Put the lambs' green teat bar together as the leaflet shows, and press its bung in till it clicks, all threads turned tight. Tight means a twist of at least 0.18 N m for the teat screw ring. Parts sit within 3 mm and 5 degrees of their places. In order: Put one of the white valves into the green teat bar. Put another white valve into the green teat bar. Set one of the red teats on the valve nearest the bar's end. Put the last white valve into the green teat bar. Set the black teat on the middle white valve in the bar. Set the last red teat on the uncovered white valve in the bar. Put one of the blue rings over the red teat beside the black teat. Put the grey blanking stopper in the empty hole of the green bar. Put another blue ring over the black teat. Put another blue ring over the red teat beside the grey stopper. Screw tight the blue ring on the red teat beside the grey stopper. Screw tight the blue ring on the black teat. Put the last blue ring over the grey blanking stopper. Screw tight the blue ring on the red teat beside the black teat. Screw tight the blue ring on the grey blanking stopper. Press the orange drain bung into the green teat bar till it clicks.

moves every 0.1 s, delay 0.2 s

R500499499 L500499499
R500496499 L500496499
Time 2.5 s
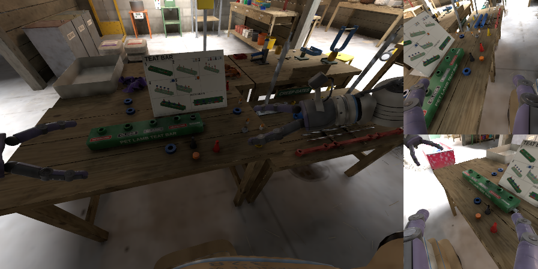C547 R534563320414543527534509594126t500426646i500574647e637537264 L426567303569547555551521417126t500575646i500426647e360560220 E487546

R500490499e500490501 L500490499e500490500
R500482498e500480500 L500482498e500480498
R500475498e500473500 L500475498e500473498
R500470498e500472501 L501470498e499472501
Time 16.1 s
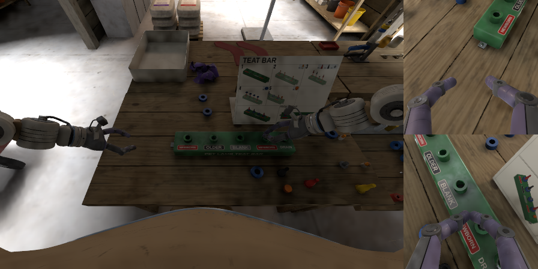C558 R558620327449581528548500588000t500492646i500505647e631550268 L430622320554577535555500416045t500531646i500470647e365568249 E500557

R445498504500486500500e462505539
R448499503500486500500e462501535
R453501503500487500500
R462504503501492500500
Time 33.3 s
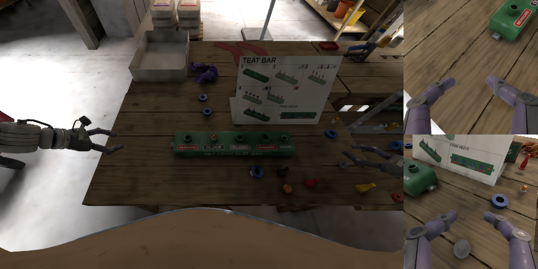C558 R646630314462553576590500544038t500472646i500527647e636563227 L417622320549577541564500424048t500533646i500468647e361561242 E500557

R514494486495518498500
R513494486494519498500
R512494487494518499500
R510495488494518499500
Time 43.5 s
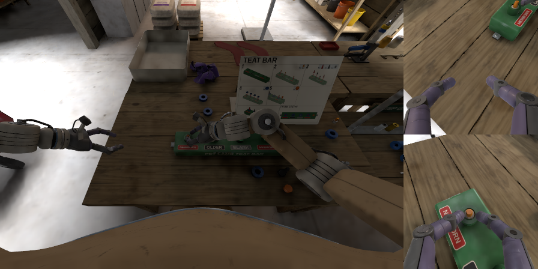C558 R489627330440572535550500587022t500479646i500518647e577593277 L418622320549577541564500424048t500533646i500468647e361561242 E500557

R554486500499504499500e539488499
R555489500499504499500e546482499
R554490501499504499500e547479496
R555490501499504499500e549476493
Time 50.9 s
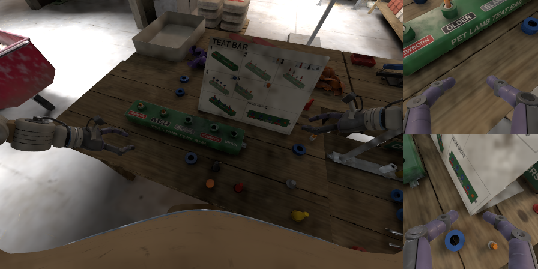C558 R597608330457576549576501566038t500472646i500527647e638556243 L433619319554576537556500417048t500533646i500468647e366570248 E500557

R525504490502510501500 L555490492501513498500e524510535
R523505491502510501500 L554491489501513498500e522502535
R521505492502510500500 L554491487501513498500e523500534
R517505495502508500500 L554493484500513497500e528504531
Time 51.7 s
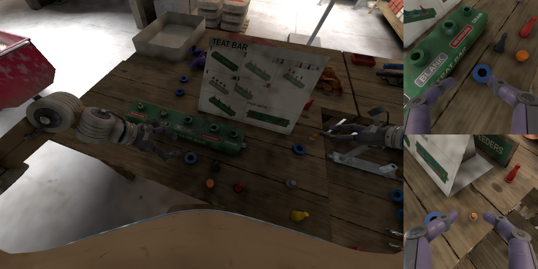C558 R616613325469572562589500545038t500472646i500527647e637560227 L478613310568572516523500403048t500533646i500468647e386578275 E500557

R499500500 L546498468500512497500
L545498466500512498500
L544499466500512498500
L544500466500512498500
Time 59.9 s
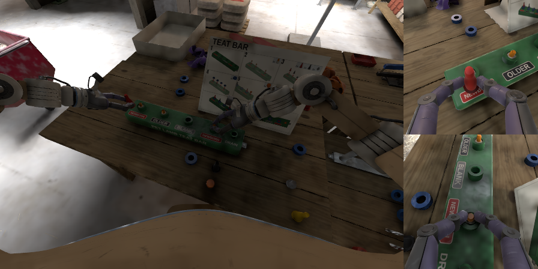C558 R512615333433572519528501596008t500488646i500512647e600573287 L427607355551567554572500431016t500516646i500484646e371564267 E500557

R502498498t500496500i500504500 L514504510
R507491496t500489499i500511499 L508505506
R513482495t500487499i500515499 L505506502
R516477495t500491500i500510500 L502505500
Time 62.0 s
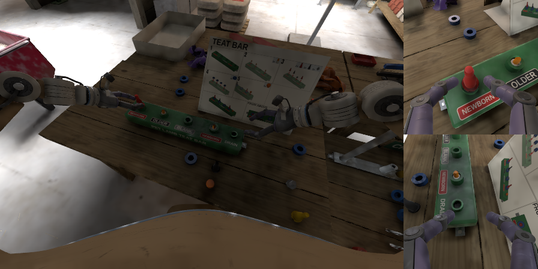C558 R545608328436569534547500588048t500467646i500532646e626567265 L431609359552567552571500429044t500531647i500471647e375566271 E500557

R558504491501512502500 L529487466499517501500
R557504491502512501500 L539499466499516501500
R556503492502512501500 L543505467499515500500
R556503495501513501500 L543508468499514500500
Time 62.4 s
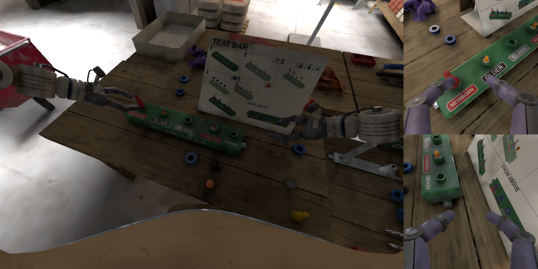C558 R569610325441567544560501580048t500467646i500532646e638555247 L436599347561568540554501416049t500533647i500467647e372561271 E500557

R555503499501515501500 L544508469499513500500
R554502504502517501500 L544508469499513501500
R551501509501518500500 L543507469500514501500
R548501519500518500500 L543507469500514500500e519508514
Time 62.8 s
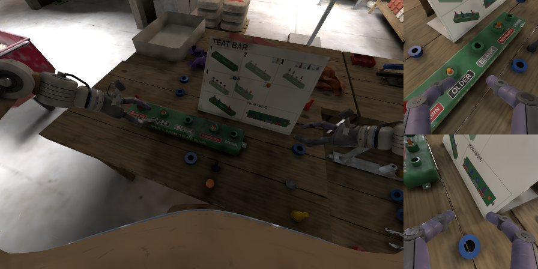C558 R592612324449566555574501567048t500467646i500532646e642536238 L454602334567569526536500407049t500533647i500467647e376565274 E500557

R544500529500518499500 L544508469500514500500
R534499540500519499500 L544508469500513501500
R525498547498520498500 L544508468500513501500e525504518
R516497549497520499500 L543507468499513501500e526502519
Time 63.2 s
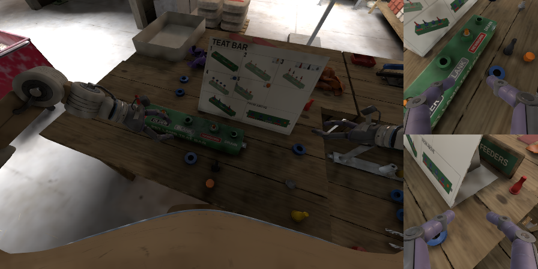C558 R613613331464566566588501547048t500467646i500532646e641535238 L472606321570570513518500402049t500533647i500467647e384569279 E500557

R510495548496519498500 L542507469500514500500e530505517
R506496544495519498500 L542509471500514500500
R504497540495518498500 L540510473500513500500
R502502534497513499500 L533511478500509501500
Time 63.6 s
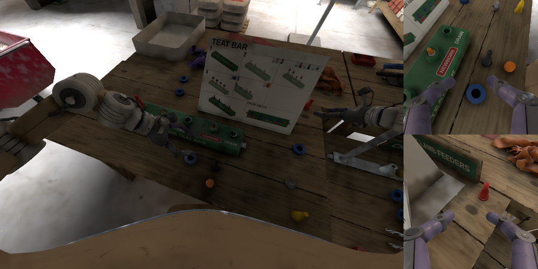C558 R622613351484568571598501522049t500467646i500532646e637554246 L491609308570571500499500400049t500533647i500467647e395571286 E500557

R501505528499506499500 L524510484
R500504516 L513507491500501500500
R499499505500501499500
L499499499
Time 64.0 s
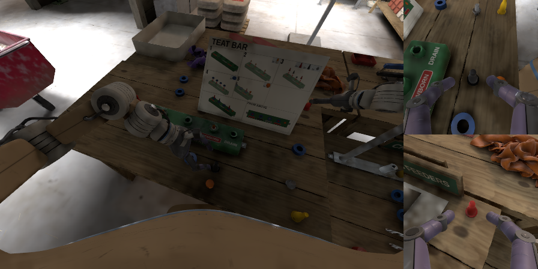C558 R624615365497572569600501504049t500467646i500532646e629563261 L505614299569572491486500401049t500533647i500467647e407575290 E500557

R498498498
hold
hold
R498498499 L498498499
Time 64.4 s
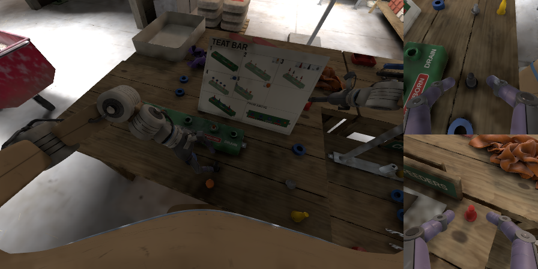C558 R624615367498572569600500503049t500467646i500532646e628563263 L506615299569572490486500401049t500533647i500467647e409576290 E500557

R497498499 L497498499
hold
hold
R499498498 L499499499
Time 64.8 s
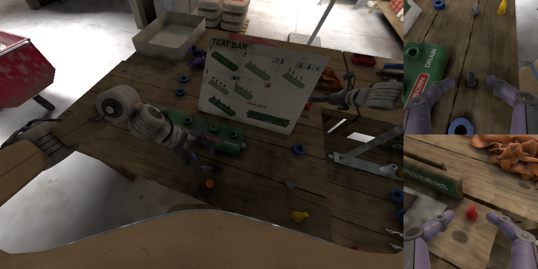C558 R624615367498572569600500503049t500467646i500532646e628563263 L505615299569572490486500401049t500533647i500467647e408576289 E500557

hold
R499503501t500504500i500495500 L501504499t500494500i500505500
R500512505 L504514498
R500521509t500504500e490507512 L507523498t500494500i500505500
R500526510t500504500i500495500 L508527498t500494500i500506500
R500524509t500504500 L508525498t500494500i500506500
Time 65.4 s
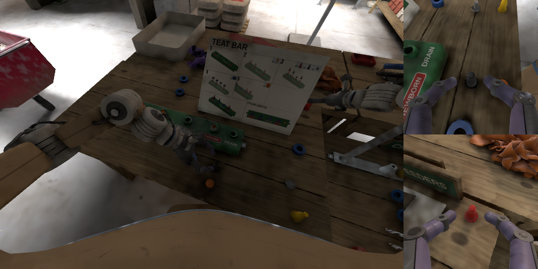C558 R624619369498572569600500503041t500470646i500528646e627564264 L507619298569572490486500401040t500528647i500471647e409577289 E500557

R499520506t500504500i500496500 L505520498t500494500i500506500
R499512503t500504500i500496500 L502513498t500494500i500506500
Rt500504500i500496500 L500506498t500494500i500506500
Rt500504500i500496500 Lt500494500i500506500
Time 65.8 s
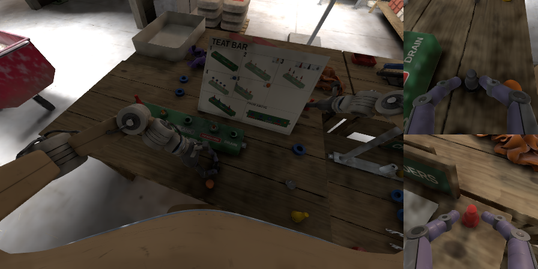C558 R624629372498572569600500503032t500475646i500524646e623568268 L510629298569572490486500401026t500520647i500478647e412582286 E500557

R499498498t500504500i500496500 Lt500498499i500501499
Rt500504500i500496500 Lt500496498i500506498
Rt500504500i500496500 Lt500495498i500508497
Rt500504500i500496500 L499495500
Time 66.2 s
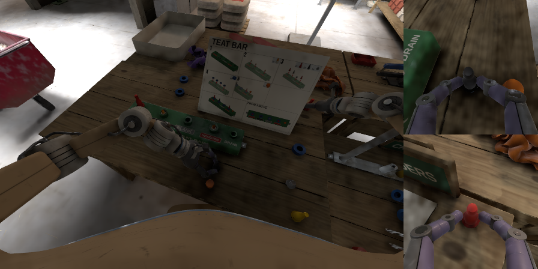C558 R624630372498572569600500503022t500480646i500519646e622568269 L510630298569572490486500401019t500516647i500481647e412583285 E500557

Rt500501500i500498499 L498490500500498500500
R498492496500498500500t500503499i500494498 L495484502500497500500
R497482490500495500500 L491482505500496500500
R495477479500491500500t500504498i500493498 L485481509500494500500
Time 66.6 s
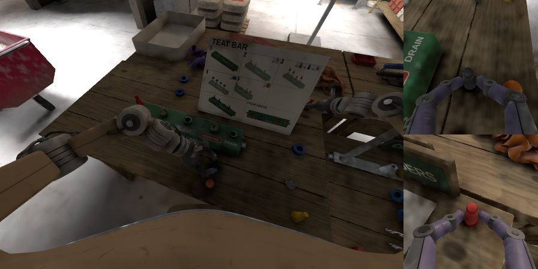C558 R624630372498572569600500503019t500482646i500518647e622568269 L510628298569572492488500401017t500515646i500482647e411583285 E500557

R492479464500487500500 L480482513500492500500
R489487453500486500500t500504499 L477485515500492500500
R488493448500486500500e524481458 L476488517500493500500
R486497447500486501500e522474460 L476490517500494500500
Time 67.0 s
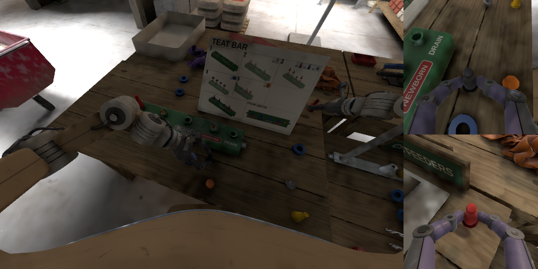C558 R622622362489572568599499517017t500483645i500516646e628565261 L503621303569572498497500400017t500515646i500482646e407580286 E500557

R484498446500486501500 L475492517500494500500
R480497449500486501500 L475492518500493500500
R473496450500485500500 L474492518500493500500
R466494458500484500500 L475492517500494500500
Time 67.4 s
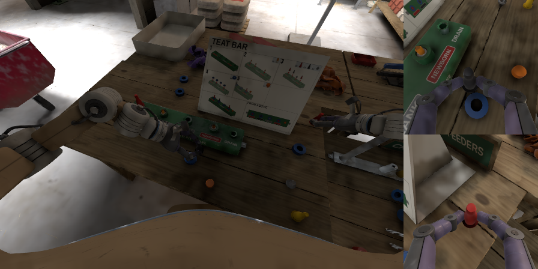C558 R616621341476572565594499535016t500483646i500516646e638554245 L494617311569572504506500400017t500515646i500482646e399577285 E500557

R458493465500483501500 L474492518501494500500
R454491475500483501500 L475492518501493500500e484489496
R450490482500483500500 L475492518500493500500
R448489490500483500500 L475492517500493500500
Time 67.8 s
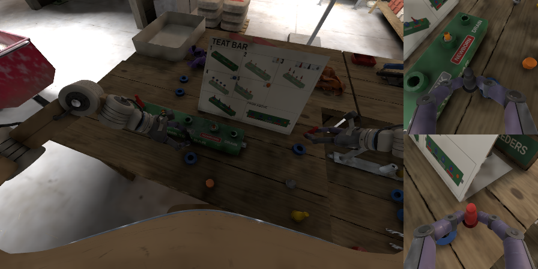C558 R601619326462572558584500554016t500483646i500516646e641540238 L483614319569572511515500401016t500515646i500482646e392574283 E500557

R447488497500484500500 L475492518500494500500
R447488501500485501500 L475492518500494500500
R448488504500486500500 L475492517500494500500
R447487506499487500500 L475492517501493500500
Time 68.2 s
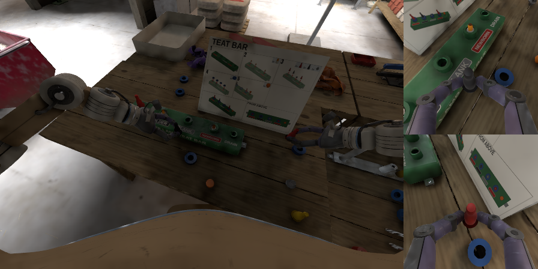C558 R580616322451572549570499572016t500483646i500516646e640547240 L474611327567572517524500403016t500515646i500482646e386570281 E500557

R446487507499487500500 L475492517501493500500
R446488507500487500500 L475492518500493500500
R447488507500487500500 L475492517500494500500
R447488507500487500500 L475492517500494500500
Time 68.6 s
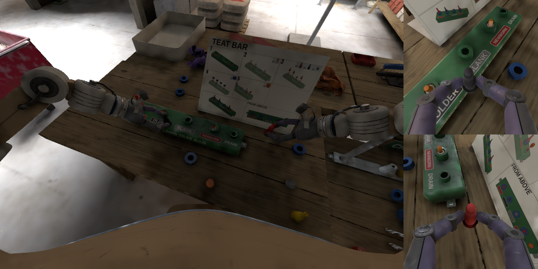C558 R559611325442572538555500583016t500483646i500516646e633562253 L464609334565572523533500406016t500515646i500482646e382567279 E500557

R447488507500487500500 L476492517500493500500
R448489507500488500500 L479493517500493500500
R451491507500488500500 L482496516500493500500
R457495506500489500500 L488498514501495500500
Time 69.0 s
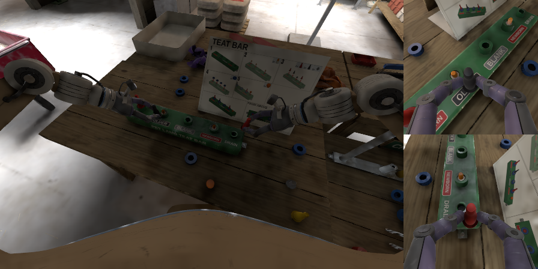C558 R537607328436572527539500592016t500483646i500516646e621569271 L454606342563572529542500409016t500515646i500482646e380563278 E500557

R466500505 L495502511
R479502503 L501503506
R490501501500500500500 L502501502
hold
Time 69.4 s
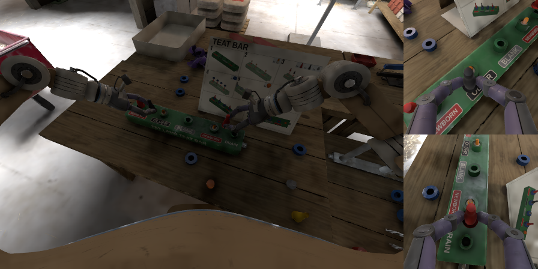C558 R521606330433572519527500596016t500483646i500516646e607570284 L450607347562572533547500412016t500515646i500482646e380562278 E500557

hold
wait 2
L501499499
R503499499 L502499498
hold
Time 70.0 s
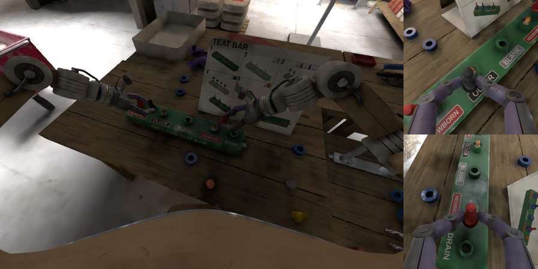C558 R519607331433572519527500596016t500483646i500516646e605570285 L450607348561572533547500412016t500515646i500482646e380563279 E500557

hold
hold
R491500501 L509500503
R483502504 L517502506
